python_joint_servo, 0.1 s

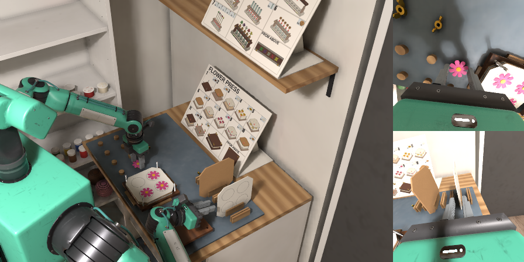R joints 24 29 -63 107 -41 -81 -95, 597 -159 107, 92 -28 -26, -29 -96 0, 19. L joints 76 36 -105 78 83 -64 37, 646 247 33, 0 -1 -100, -14 -99 1, 46. Torso joints 770. Base. Camera -283 -822 1366, 59 49 -64, 64 -77 0
right.servo_j([0.417, 0.499, -1.105, 1.875, -0.710, -1.417, -1.656])
right.gripper.move(0.019)
left.servo_j([1.325, 0.633, -1.836, 1.370, 1.445, -1.125, 0.647])
left.gripper.move(0.046)
torso.move(0.770)
base.move(0.000, 0.000, 0.000)

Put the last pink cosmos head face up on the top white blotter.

right.servo_j([0.428, 0.495, -1.100, 1.844, -0.702, -1.393, -1.647])
left.servo_j([1.361, 0.649, -1.836, 1.409, 1.458, -1.152, 0.662])
left.gripper.move(0.042)
torso.move(0.771)
